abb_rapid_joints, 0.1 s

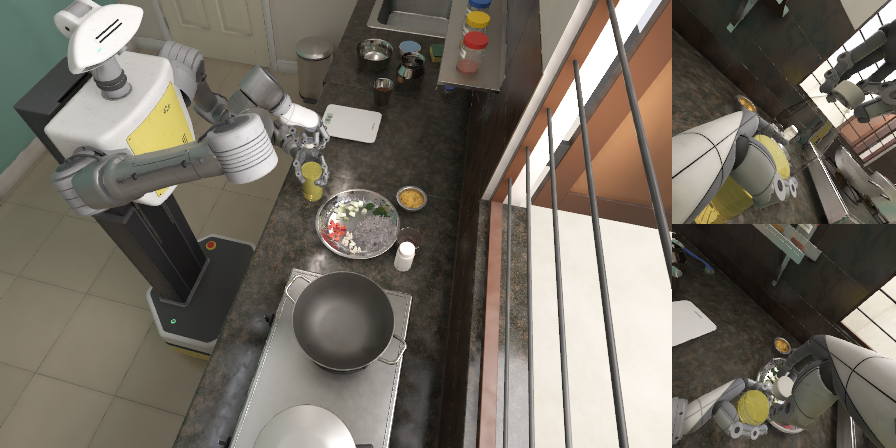R joints 113 19 -90 124 66 -81 124, 450 179 244, 0 0 -100, 98 18 0, 37, tips 14 25 134, 26 78 136, 7 78 135, -11 43 71. L joints -17 32 -20 137 35 -23 77, 461 146 120, 26 -96 -11, -97 -26 1, 41, tips 15 -26 132, 26 -98 138, 8 -69 136, -11 -81 131. Torso joints 742. Camera 731 -633 1094, -13 54 -83, 97 24 1
T_ROB_R: MoveAbsJ [113.5,19.3,-90.1,123.9,66.2,-80.9,123.6], vmax, fine, tool0;
T_ROB_R: g_MoveTo 37.0;
T_ROB_R: Set_thumb [14.3,24.8,134.0];
T_ROB_R: Set_index [25.7,77.9,135.6];
T_ROB_R: Set_middle [6.7,78.1,135.3];
T_ROB_R: Set_ring [-11.4,43.5,71.1];
T_ROB_L: MoveAbsJ [-16.5,32.1,-20.3,137.5,34.6,-23.3,76.8], vmax, fine, tool0;
T_ROB_L: g_MoveTo 40.6;
T_ROB_L: Set_thumb [14.7,-26.3,132.3];
T_ROB_L: Set_index [25.8,-97.7,137.9];
T_ROB_L: Set_middle [7.8,-68.6,135.8];
T_ROB_L: Set_ring [-11.4,-81.3,131.0];
Set_torso [742.5];

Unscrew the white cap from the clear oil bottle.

T_ROB_R: MoveAbsJ [113.5,19.3,-90.1,123.9,66.2,-80.9,123.5], vmax, fine, tool0;
T_ROB_R: g_MoveTo 37.9;
T_ROB_R: Set_thumb [14.2,23.9,134.1];
T_ROB_R: Set_index [25.8,77.6,135.6];
T_ROB_R: Set_middle [6.7,78.0,135.0];
T_ROB_R: Set_ring [-11.6,43.5,71.3];
T_ROB_L: MoveAbsJ [-16.7,32.1,-20.6,137.0,34.9,-22.5,76.4], vmax, fine, tool0;
T_ROB_L: g_MoveTo 25.9;
T_ROB_L: Set_thumb [9.2,-47.9,127.3];
T_ROB_L: Set_index [25.2,-91.9,138.4];
T_ROB_L: Set_middle [6.3,-56.1,131.4];
T_ROB_L: Set_ring [-11.4,-80.6,131.0];
